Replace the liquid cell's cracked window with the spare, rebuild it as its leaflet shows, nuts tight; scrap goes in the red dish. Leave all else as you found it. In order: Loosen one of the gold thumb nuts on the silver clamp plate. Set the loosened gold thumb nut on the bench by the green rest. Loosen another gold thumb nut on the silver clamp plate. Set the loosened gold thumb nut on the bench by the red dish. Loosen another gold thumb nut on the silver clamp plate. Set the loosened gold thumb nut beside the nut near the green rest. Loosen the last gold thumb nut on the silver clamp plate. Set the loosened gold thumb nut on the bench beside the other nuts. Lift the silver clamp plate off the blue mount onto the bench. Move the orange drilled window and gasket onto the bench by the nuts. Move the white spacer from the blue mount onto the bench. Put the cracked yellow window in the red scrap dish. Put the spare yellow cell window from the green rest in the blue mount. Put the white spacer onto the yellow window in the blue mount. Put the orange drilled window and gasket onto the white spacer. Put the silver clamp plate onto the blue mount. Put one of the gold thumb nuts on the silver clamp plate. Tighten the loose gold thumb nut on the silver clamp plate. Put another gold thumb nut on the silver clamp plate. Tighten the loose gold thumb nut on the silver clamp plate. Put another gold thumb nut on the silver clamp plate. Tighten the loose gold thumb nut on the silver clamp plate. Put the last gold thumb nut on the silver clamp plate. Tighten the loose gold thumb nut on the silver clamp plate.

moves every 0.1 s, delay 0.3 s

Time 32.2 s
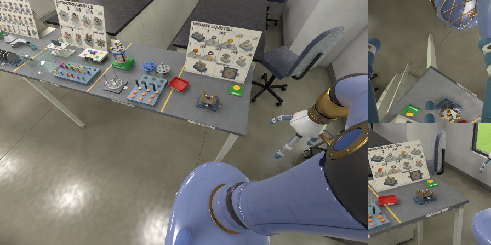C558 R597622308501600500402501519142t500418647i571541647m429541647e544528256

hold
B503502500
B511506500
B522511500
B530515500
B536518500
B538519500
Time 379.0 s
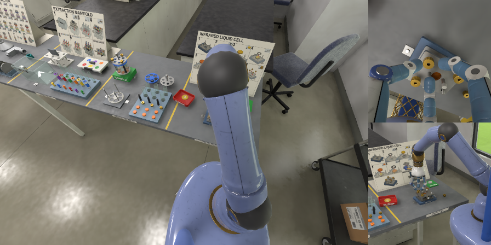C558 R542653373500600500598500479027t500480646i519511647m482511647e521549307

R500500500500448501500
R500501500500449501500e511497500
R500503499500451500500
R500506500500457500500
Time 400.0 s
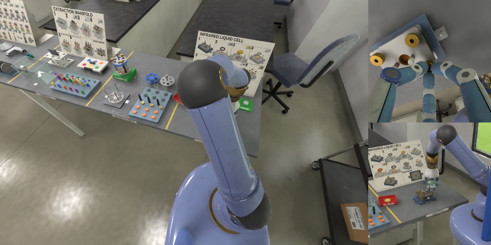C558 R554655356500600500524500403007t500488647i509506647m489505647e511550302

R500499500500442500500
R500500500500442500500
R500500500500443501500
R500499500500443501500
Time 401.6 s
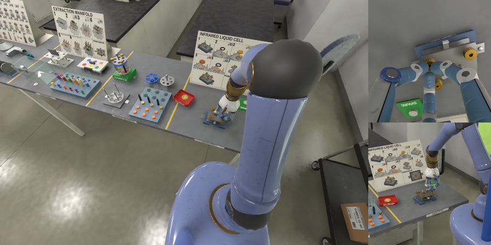C558 R554654356500600500448500585005t500489647i509505647m491505647e540538296

R500500500500442501500
R500499500501443500500
R500499500501443500500
R500500499500443501500
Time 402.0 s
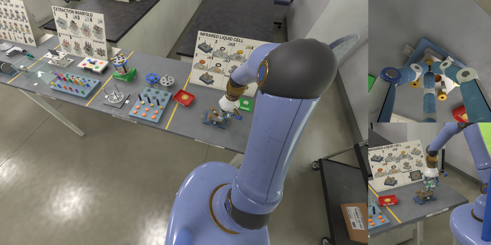C558 R554654356500600500401500513005t500489647i509505647m491505647e545538296

R500500500500443501500
R500501500501446501500e507500500
R500505499501467500500
R500508500500489500500
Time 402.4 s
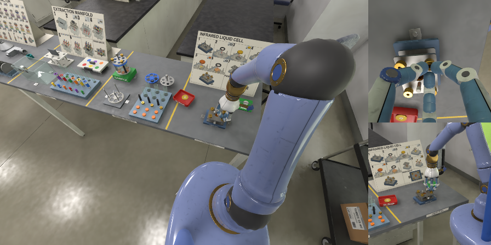C558 R554654356500600500427500432005t500489647i509505647m491505647e550538296

R500506500
Rm499501501
hold
hold
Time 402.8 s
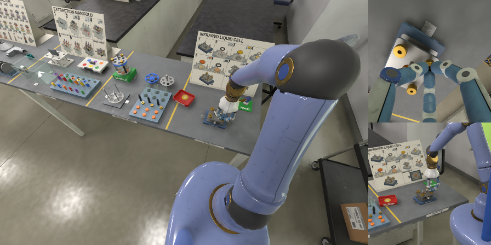C558 R554656356500600500471500404005t500489647i510505647m492505646e552539297

R501504500500525499500
R501504500499550499500i499500500m498502502
R501504500499558499500
R502504500499559499500m497501503
R502504500499560499500
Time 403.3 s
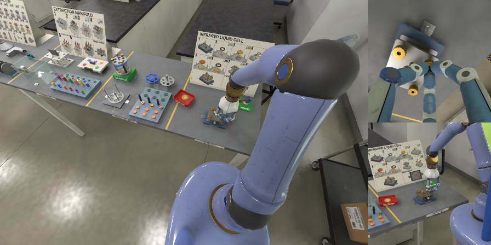C558 R554656356500600500457500410005t500489646i510505647m492505645e551538297

R502504500499560499500
R501505499499559499500m496500503
R501505499499559499500
R501505499499559500500m495500503e485503504
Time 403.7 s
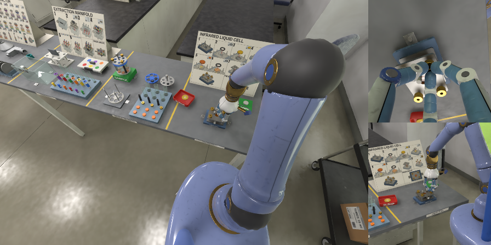C558 R554656357500600500403500476005t500489646i509505647m492506646e547538297

R502505499499559500500e484504504
R501505499499559499500m494500503
R501505499499559499500
R501505498499559500500m493500504
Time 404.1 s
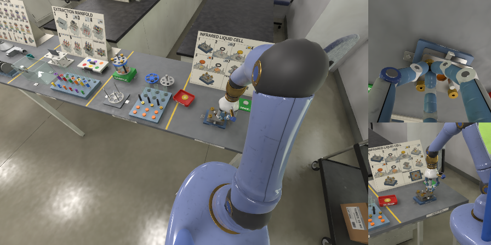C558 R554656357500600501420499560005t500489646i509506647m493506646e541539298

R501505499499559500500i499500499
R500505499499559500500m492500504
R500504499499559500500m491500504e482506505
R500504498499559500500e480507505
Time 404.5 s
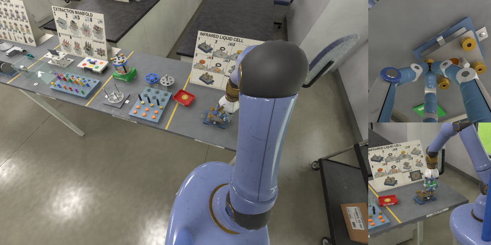C558 R554655357500600501495499600005t500489646i510505647m493506646e535540298

R499504499500559500500m490501504
R499504499500559500500m490502505
R499504500500559500500m490502505
R499504500500559500500m489502505
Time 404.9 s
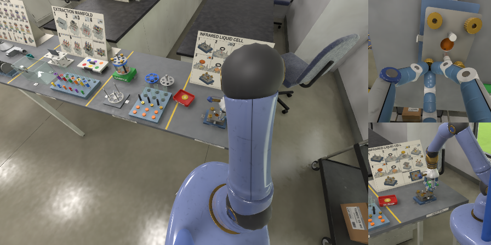C558 R554656357500600500574500567004t500489647i509506646m493504646e528542299

R499505500500559500500e477512506
R499505500500559500500
R499505501500559500500m489503505
R499505501500559500500
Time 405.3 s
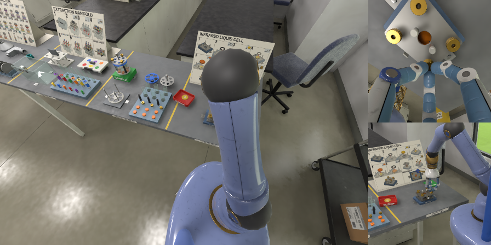C558 R554655356500600500599500484005t500489647i509506646m492504646e521544301

R499504501500555499500m490503504
R499500502501535499500m490503504
R500496502501508500500m491503504
R500496500500478500500e506494497
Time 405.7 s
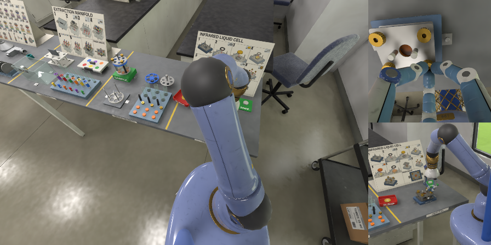C558 R554656356500600499551500414006t500489647i509506646m491504647e512550303

R500498500500455500500m505499498e514489496
R500499500500445500500m508498496
R500499500500442501500
R499500500500442501500m504499498
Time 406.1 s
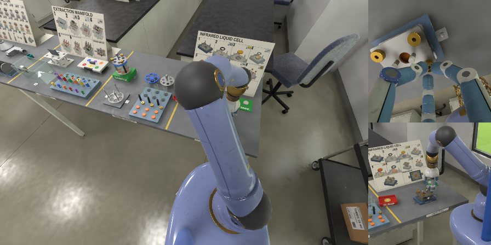C558 R554654356500600500538500407011t500489647i509506646m482507650e510551302

R500500500500442500500
R500500500500443500500e517492496
R500500499500443501500m501500500
R500499500500443501500
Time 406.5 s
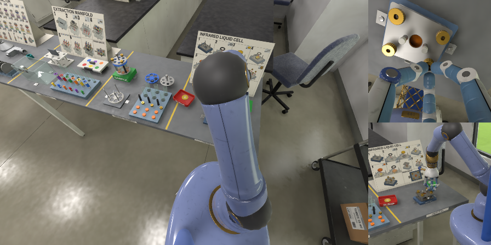C558 R554654356500600500595500469006t500489647i509506646m490506647e519545300

R500499500500442501500
R500500500500442501500e514495498
R500500500500443501500
R500500500500443500500
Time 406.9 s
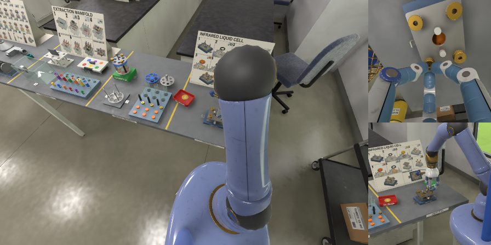C558 R554654356500600500584500554006t500489647i509506646m491506647e527541298

R501500500500443500500
R500500500500442501500
R500500500500442501500
R500500499500443501500e510498498
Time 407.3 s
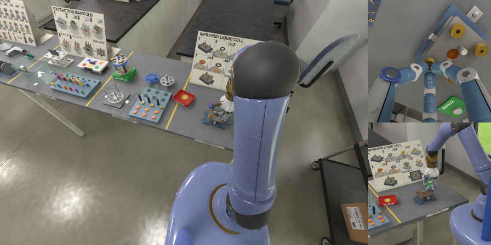C558 R554654356500600500512500599006t500489647i509506646m491505647e534540298

R499500499500443501500
R499500500501442500500
R501500500501442500500
R500500500500443500500
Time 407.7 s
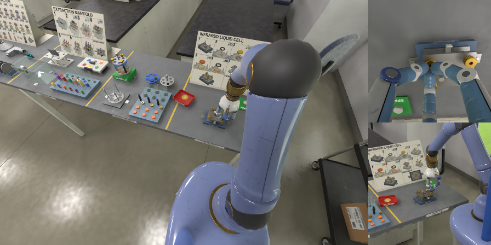C558 R554654356500600500430500572006t500489647i509506646m491506647e540539297

R500500500500443501500
R500500500500443501500
R500499500501442500500e508499499
R500499500501442500500
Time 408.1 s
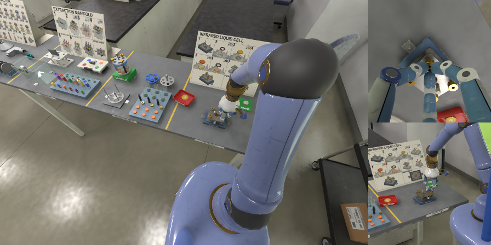C558 R554654356500600500400500491006t500489647i509506646m491506647e545538296

R500501500500447501500
R500505500500467501500
R500508500500489500500
R500506499
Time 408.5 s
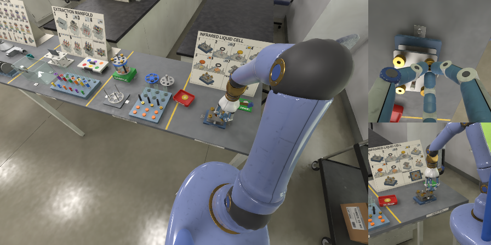C558 R554654356500600500444500417006t500489647i509506646m491506647e550538296

Ri500500501
hold
hold
R500505500500525500500
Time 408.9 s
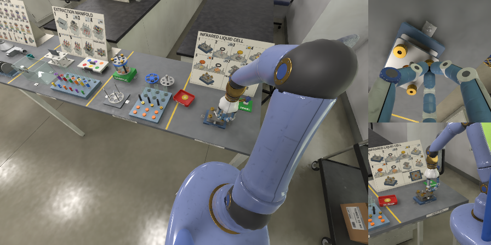C558 R554656357500600500471500404005t500489647i509505646m491505646e552539297

R500505501500550500500i501501501
R501505501499558499500i501502502m499501502
R501505500499559499500i501503502e484502504
R501505500499559499500
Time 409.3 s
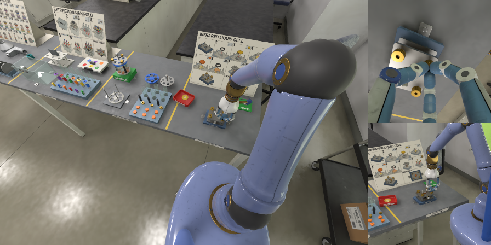C558 R554656356500600500448500415005t500489647i509504646m491505646e551539297

R501505500499559499500
R501505500499560499500
R501505500500560499500i501503501
R501506500500559500500m498499501
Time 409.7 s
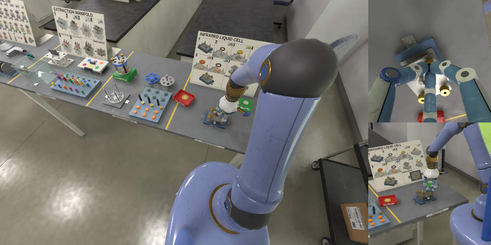C558 R554656357500600500401500486005t500489646i509504646m492506646e545539297

R501505500499559500500m497499501
R501505500499559499500i501503502e483505505
R500505500499559499500m496499502e482505505
R501505500499559500500e483505505
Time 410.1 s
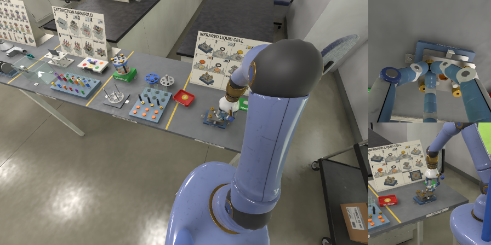C558 R554656357499600501427499568005t500489646i509505646m492506646e541539298

R501505500499559500500i501504502m496499502
R501505499499560499500i501504502
R501505499499559499500m495500502
R501505499500559499500i502505502
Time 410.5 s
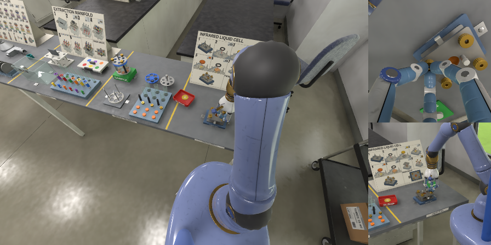C558 R554656357499600500506500600004t500489646i509504646m492505646e534540299

R501505499500559499500
R501505499499559500500m495501502e479510506
R501505500499559500500i502506502e477512507
R500505500500559500500m494502503e477512506
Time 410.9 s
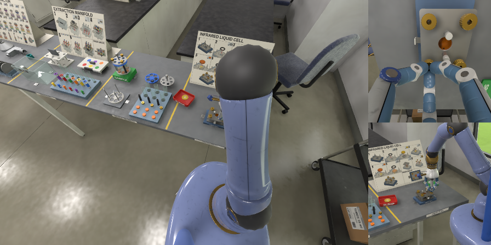C558 R554656357500600501581500558004t500489646i509504646m492504646e527542299

R500504500500559500500i503507503
R500504500500559500500i503507503
R500504500500560499500
R500504501500559499500i504506503m495502503
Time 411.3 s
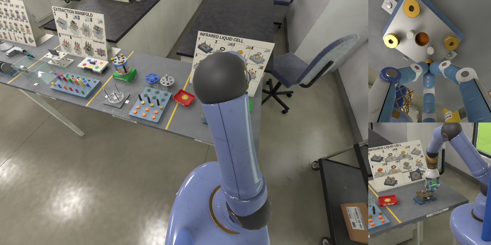C558 R554656356500600500597500474004t500489646i508504646m491504646e518546301

R500503501500555500500i500499500m494503503
R500499501500534500500i499496498e486511503
R500495501500509500500i498495498m494502503
R499495501500478500500
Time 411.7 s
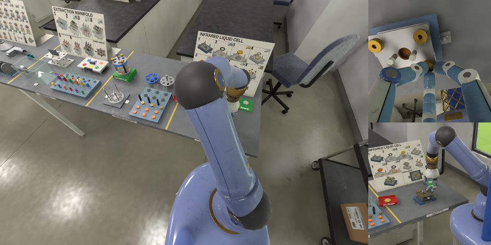C558 R554656356500600500542500409008t500489646i511510649m491505646e509551303

R500497500500454500500m502500500
R500499500501444500500m504499498
R500500500500442501500m505498498
R500500500500442501500e520489496
